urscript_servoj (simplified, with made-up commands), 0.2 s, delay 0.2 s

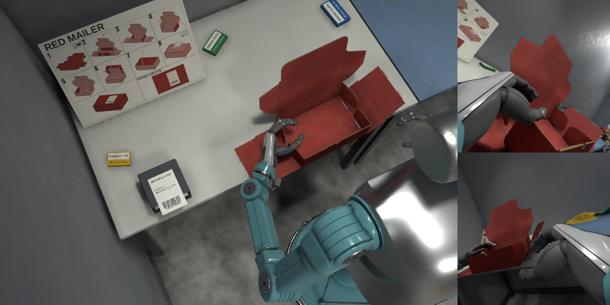R joints -39 23 6 109 141 -41 -64, 274 -197 828, 28 91 -31, 93 -17 33, 51, tips 15 14 124, 22 79 125, 4 80 125. L joints -3 24 -15 93 137 -41 -42, 406 106 858, 5 -100 -5, -97 -3 -24, 29, tips 22 -30 123, 21 -73 125, 5 -75 125. Torso joints 301. Base. Camera 19 512 2122, 31 -14 -94, -42 -91 0
right: servoj([-0.6734, 0.4065, 0.1000, 1.9070, 2.4562, -0.7219, -1.1251])
right: rq_move(120)
right: set_thumb([0.015, 0.014, 0.124])
right: set_index([0.022, 0.079, 0.125])
right: set_middle([0.004, 0.080, 0.125])
left: servoj([-0.0555, 0.4222, -0.2600, 1.6207, 2.3901, -0.7152, -0.7365])
left: rq_move(178)
left: set_thumb([0.022, -0.030, 0.123])
left: set_index([0.021, -0.073, 0.125])
left: set_middle([0.005, -0.075, 0.125])
set_torso([0.301])
set_base([0.000, 0.000, 0.0000])

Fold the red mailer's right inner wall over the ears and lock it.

right: servoj([-0.6013, 0.4235, 0.1078, 1.8806, 2.4486, -0.5632, -0.8780])
right: set_index([0.022, 0.078, 0.125])
right: set_middle([0.004, 0.079, 0.125])
left: servoj([-0.0563, 0.4057, -0.2547, 1.5915, 2.3962, -0.7400, -0.7593])
left: rq_move(143)
left: set_thumb([0.016, -0.019, 0.124])
left: set_index([0.021, -0.075, 0.125])
left: set_middle([0.004, -0.077, 0.125])
set_base([0.000, 0.000, 0.0001])
